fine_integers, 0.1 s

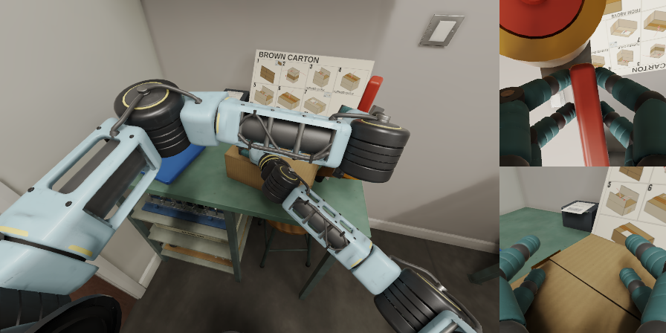R 617 165 130, 85 52 -11, 53 -85 0, 77, tips 19 -47 131, 19 47 131, -19 46 131, -19 -47 131. L 571 -84 252, 91 -10 -39, 18 97 17, 15, tips 20 15 131, 19 -16 129, -19 -12 129, -19 19 132. Base. Head 18 46. Camera 130 24 513, 66 22 -72, 31 -95 0
61737,16485,13017,-20268,-5744,-18075,7691,1860,-4654,13129,1857,4657,13124,-1857,4602,13102,-1857,-4706,13106,57060,-8421,25211,2902,19519,470,1474,1977,1536,13149,1857,-1558,12932,-1857,-1196,12865,-1857,1892,13183,0,0,0,3171,7947

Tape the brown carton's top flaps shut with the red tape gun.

61786,16480,12699,-20332,-5810,-18013,7790,1884,-4730,13124,1857,4770,13114,-1857,5220,12993,-1857,-5188,12989,57365,-6400,27856,2499,19577,-147,0,1925,-1429,11503,1757,2810,9371,-1957,2601,9879,-1957,-2855,9620,1,7,2,3175,7948
